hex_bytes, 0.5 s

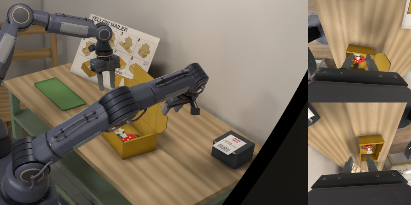R 120 934 1512, -27 86 43, -85 0 -52, 40. L -126 990 1759, 10 98 -16, 82 1 57, 40. Base. Camera 1161, 3 51 86, 100 -7 0

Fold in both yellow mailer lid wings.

87B81183B8166CA812A2A7E8B9F5958286498DAA1C800800800
